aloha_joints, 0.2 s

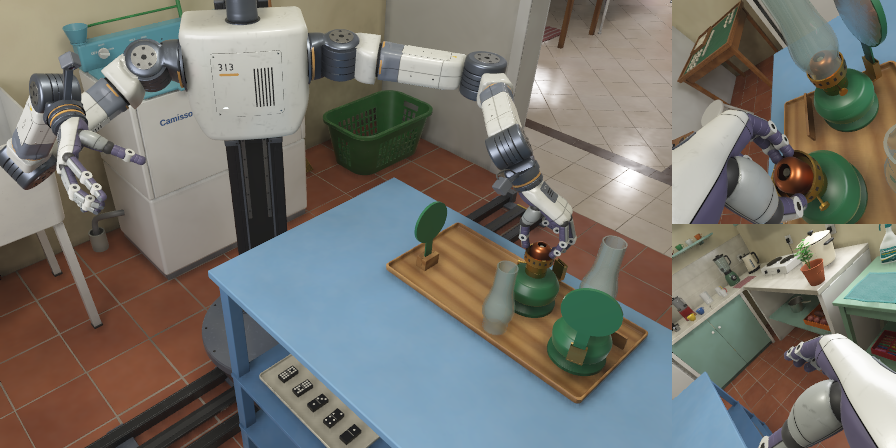R joints 43 52 -11 122 61 -72 91, 566 -225 1200, 37 80 -47, 90 -44 -4, 96, tips 15 -12 123, 21 106 124, 4 106 125, -13 107 122, -28 104 102. L joints 77 72 -78 87 51 -76 73, 578 558 971, 0 0 -100, -60 -80 0, 40, tips 15 -16 124, 23 -71 125, 6 -72 125, -10 -43 56, -22 -42 51. Torso joints 698. Base. Camera 1457 0 1729, -80 12 -59, 15 99 0
[1.337, 1.264, -1.368, 1.520, 0.886, -1.318, 1.267, 0.42, 0.015, -0.016, 0.124, 0.023, -0.071, 0.125, 0.006, -0.072, 0.125, -0.010, -0.043, 0.056, -0.022, -0.042, 0.051, 0.742, 0.916, -0.185, 2.127, 1.063, -1.254, 1.583, 1.00, 0.015, -0.012, 0.123, 0.021, 0.106, 0.124, 0.004, 0.106, 0.125, -0.013, 0.107, 0.122, -0.028, 0.104, 0.102, 0.698, 0.000, 0.000, 0.000]

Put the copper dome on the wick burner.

[1.338, 1.265, -1.367, 1.518, 0.887, -1.319, 1.264, 0.45, 0.015, -0.016, 0.124, 0.024, -0.077, 0.125, 0.006, -0.076, 0.125, -0.010, -0.043, 0.056, -0.021, -0.042, 0.051, 0.744, 0.915, -0.186, 2.126, 1.062, -1.254, 1.584, 1.00, 0.015, -0.012, 0.123, 0.021, 0.106, 0.124, 0.004, 0.106, 0.125, -0.013, 0.107, 0.122, -0.028, 0.104, 0.102, 0.698, 0.000, 0.000, 0.000]
